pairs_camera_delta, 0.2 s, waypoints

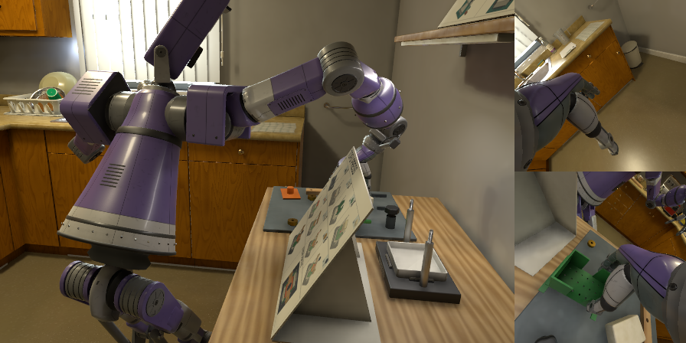R 274 61 1184, 6 96 28, -99 2 13, 63, tips 15 7 124, 21 85 125, 4 85 125, -12 85 122. L -331 -119 1583, -1 96 29, -37 26 -89, 96, tips 15 12 123, 21 -106 124, 4 -106 125, -13 -107 122. Base. Camera 1356, 2 -96 -29

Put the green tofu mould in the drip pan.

R: position x=+23 y=-15 z=-95 rotation rx=+0.6 ry=-4.8 rz=+4.2 grip=-14 thumb thumb_x=+0 thumb_y=+24 thumb_z=-2 index index_x=+0 index_y=-13 index_z=-1 middle middle_x=+0 middle_y=-7 middle_z=-1 ring ring_x=+0 ring_y=-3 ring_z=+0 | L: position x=+0 y=+0 z=-1 rotation rx=-0.1 ry=+0.0 rz=+0.2 | base forward=+0 left=+0 turn_left=+0.0
